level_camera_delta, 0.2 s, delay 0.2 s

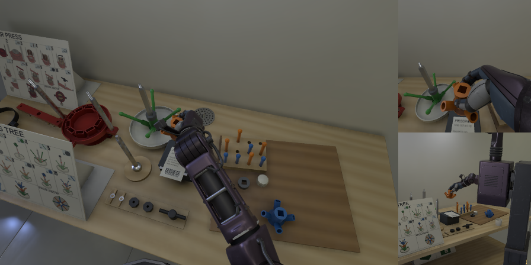R -87 500 371, -58 72 38, 54 -1 84, 28, tips 12 18 104, 21 59 105, 6 60 105, -8 36 47, -18 35 43. Base. Camera 747, -4 83 56, 100 5 0

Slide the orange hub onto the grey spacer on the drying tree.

R459456553501475499485t503530490i498487496m499485495r500500500l500499501 B500500500
